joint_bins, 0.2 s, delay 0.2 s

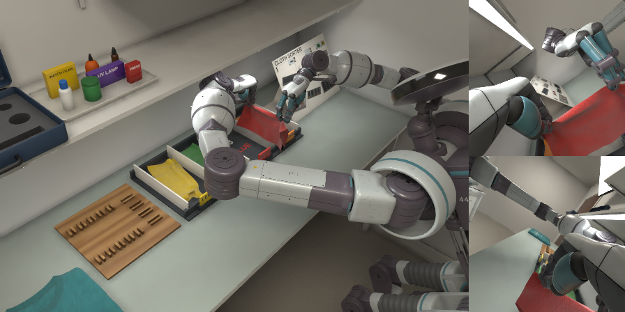R joints 108 48 -63 110 121 -56 -41, 649 -10 208, -2 42 -91, -4 91 42, 0, tips 19 49 152, 32 55 152, 5 63 156. L joints 125 38 -87 83 138 -51 -60, 823 -7 207, 6 -42 -91, -4 91 -42, 0, tips 18 -46 154, 26 -64 155, 7 -60 154. Torso joints 315. Base. Camera -147 1130 1131, 53 -57 -63, -72 -69 2

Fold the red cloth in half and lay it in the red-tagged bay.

128 125 130 116 132 121 119 0 128 128 128 128 128 128 128 128 128 127 117 129 111 130 123 123 0 128 128 128 128 128 128 128 128 128 128 128 128 128
